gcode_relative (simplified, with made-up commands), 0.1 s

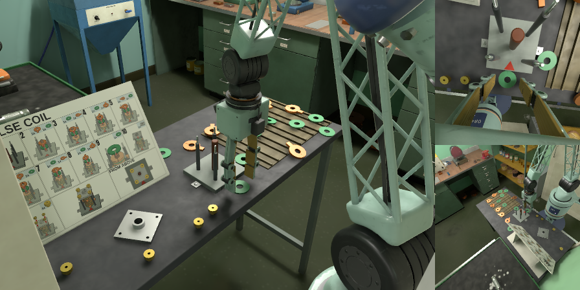R 435 -222 36, 0 0 -100, -20 -98 0, 74. Base. Camera 57 509 693, 44 -71 -55, -85 -53 0

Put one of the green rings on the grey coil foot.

G91 G1 X-0.6 Y0.3 Z-4.1 A0.0 B0.0 C0.0 S73.9
